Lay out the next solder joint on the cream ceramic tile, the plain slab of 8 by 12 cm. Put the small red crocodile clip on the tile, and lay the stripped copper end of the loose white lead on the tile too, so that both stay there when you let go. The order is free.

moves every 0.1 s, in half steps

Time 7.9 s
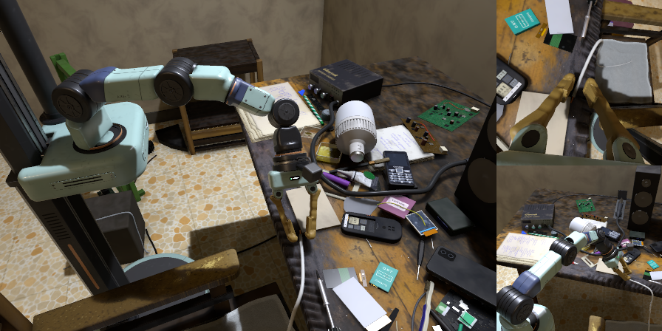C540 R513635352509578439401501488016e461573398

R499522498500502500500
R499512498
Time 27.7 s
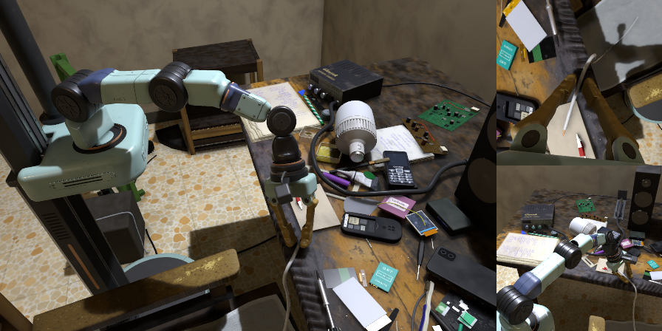C540 R512638352509588453411528536004e460573393

hold
hold
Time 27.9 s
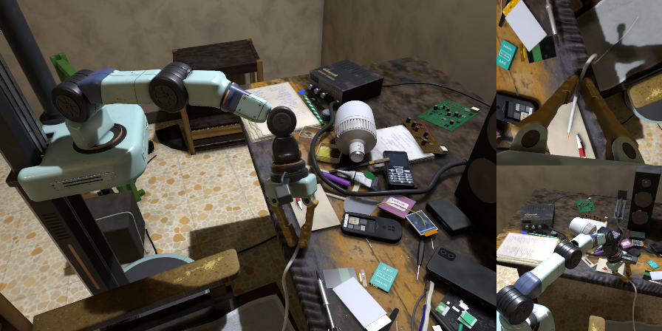C540 R512638352509588453411528536004e460573393

hold
hold
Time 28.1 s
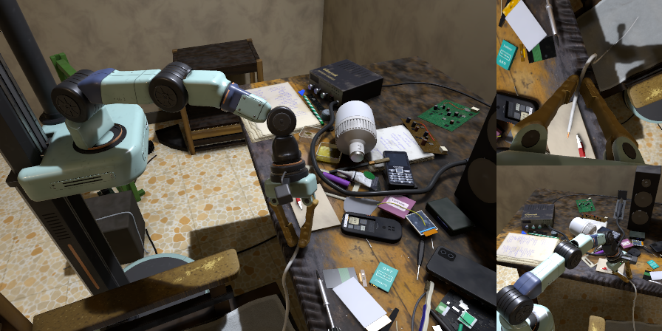C540 R512638352509588453411528536004e460573393

hold
R500500504
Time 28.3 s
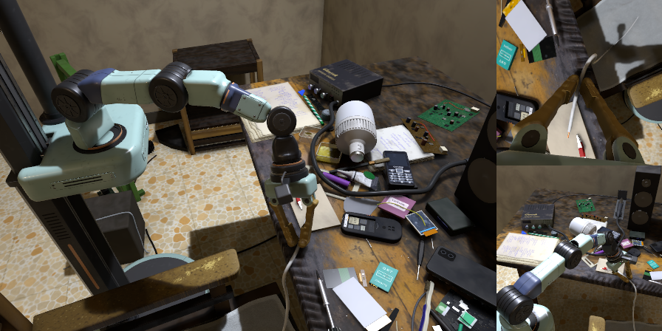C540 R512638352509588453411528536004e460573393

R499498512
R501498515
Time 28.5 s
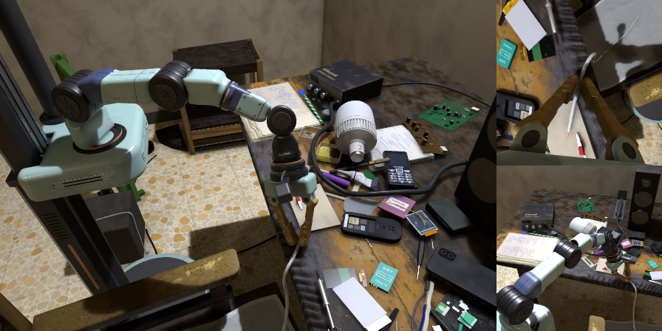C540 R512638353509588453411528536004e460572394

R500498513
R500498509
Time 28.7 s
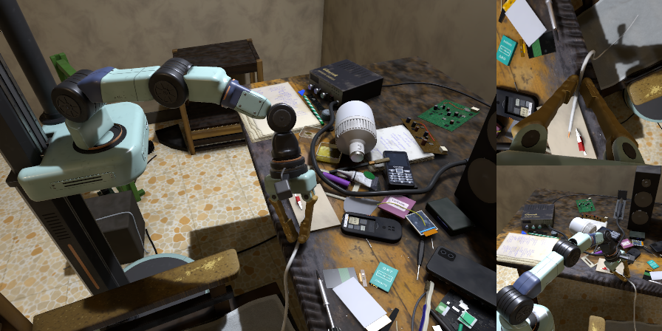C540 R512638354509588453411528536004e460571394

hold
hold
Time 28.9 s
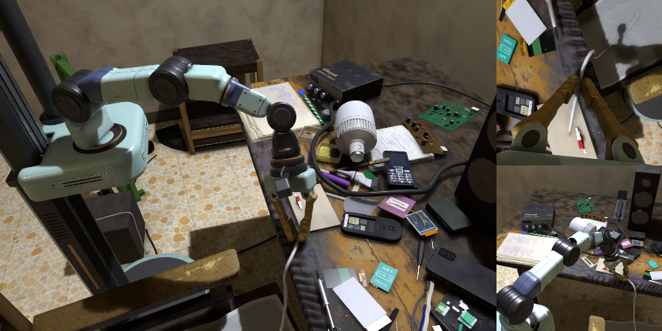C540 R512637355509588453411528536004e460571395

hold
R500500500500500500510
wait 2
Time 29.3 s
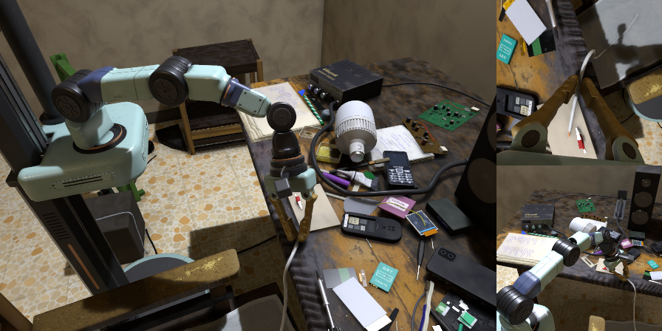C540 R512637355509588453411528536004e460571395

hold
hold
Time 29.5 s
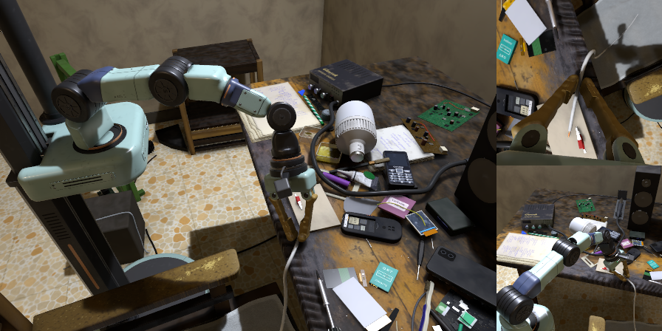C540 R512637355509588453411528536011e460571395

hold
hold
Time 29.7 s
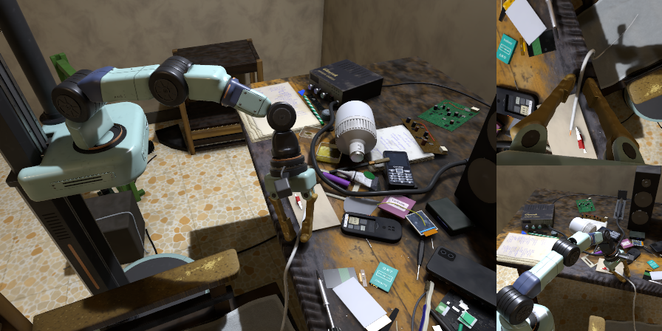C540 R512637355509588453411528536014e460571395

hold
R496486502500500500509
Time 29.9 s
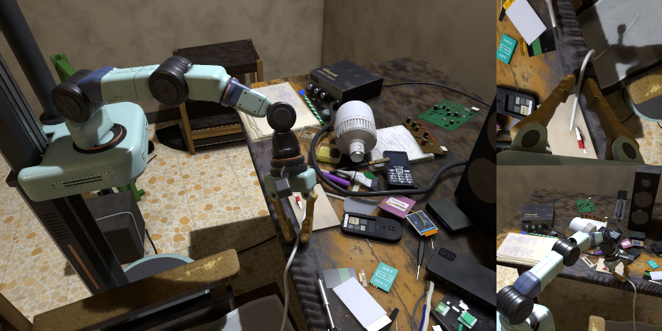C540 R512637355509588453411528536014e460571395

R493466504
R482444509
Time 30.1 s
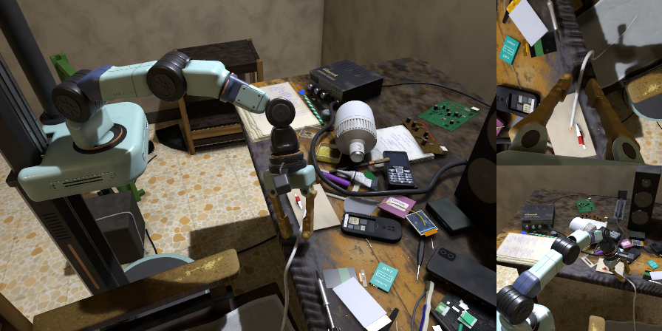C540 R512634355509588453411529536023e459567395

R470428512
R458424519
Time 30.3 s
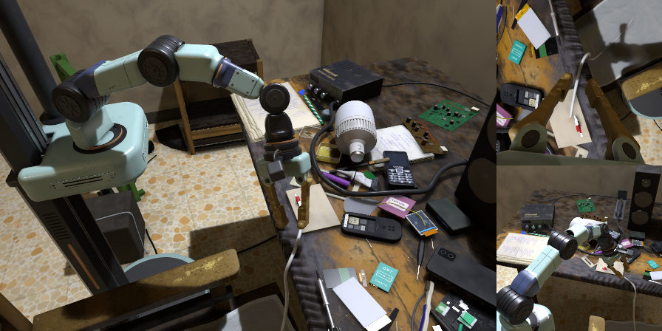C540 R509627356509588453411529535023e456559396

R452432524
R457450521
